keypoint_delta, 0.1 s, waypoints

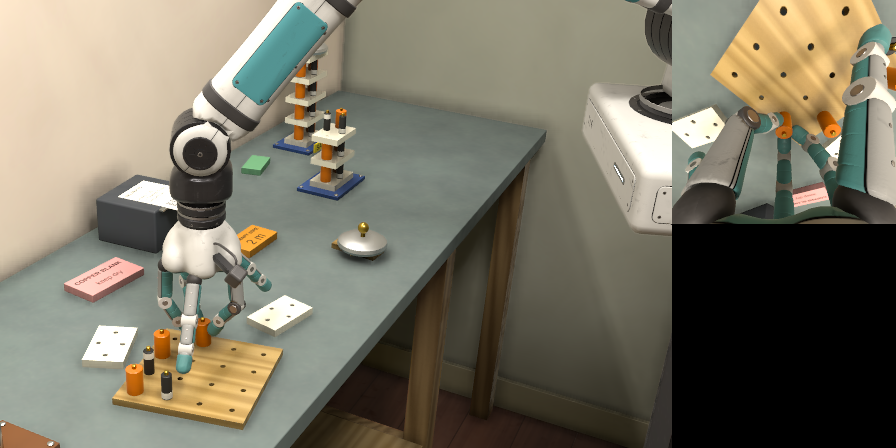R -142 632 1014, 0 100 0, -93 0 38, 15, tips 0 -15 146, 107 -35 134, 9 13 146, -9 13 146, -110 -36 132. Camera 673, 2 43 90, 100 -5 0

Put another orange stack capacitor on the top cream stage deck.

R500490500486500506514500495t500517490i493503505m491487491r508488492l508503507
